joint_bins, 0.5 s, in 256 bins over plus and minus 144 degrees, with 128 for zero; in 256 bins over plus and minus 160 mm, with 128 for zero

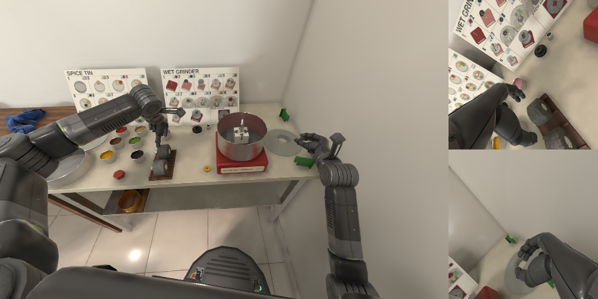R joints 10 14 1 117 9 -54 85, 554 -244 146, 72 58 -38, 62 -79 -4, 19, tips 15 30 124, 23 64 125, 6 64 125, -10 40 66, -21 39 59. L joints 77 54 -76 96 56 -88 46, 511 338 123, -28 19 -94, -95 -20 24, 75, tips 15 -2 124, 24 -92 125, 6 -91 125, -10 -40 66, -22 -40 60. Torso joints 308. Base. Head 7 47. Camera 85 11 577, 66 8 -75, 12 -99 0

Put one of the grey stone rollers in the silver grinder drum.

128 128 128 128 128 128 128 53 128 128 128 128 128 128 128 128 128 128 128 128 128 128 128 127 129 128 127 128 129 127 199 128 128 128 128 128 128 128 128 128 128 128 128 128 128 128 128 128 128 128 128 128
